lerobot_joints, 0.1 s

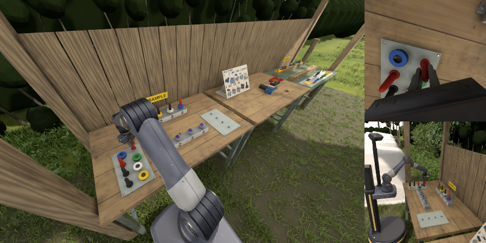R joints -12 56 62 0 62 -20, 615 115 923, 0 0 -100, 52 -85 0, 18. Torso joints 546. Base. Camera 12 108 1579, 62 -41 -67, -55 -84 0
{"j1.pos": -11.7, "j2.pos": 55.6, "j3.pos": 62.4, "j4.pos": -0.2, "j5.pos": 62.0, "j6.pos": -19.8, "grip.pos": 16, "t1.pos": 546.0, "forward.pos": 0.0, "left.pos": 0.0, "turn_left.pos": 0.0}

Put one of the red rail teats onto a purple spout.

{"j1.pos": -10.2, "j2.pos": 52.9, "j3.pos": 63.8, "j4.pos": -0.2, "j5.pos": 63.4, "j6.pos": -22.3, "grip.pos": 14, "t1.pos": 546.0, "forward.pos": 0.0, "left.pos": -0.1, "turn_left.pos": 0.0}
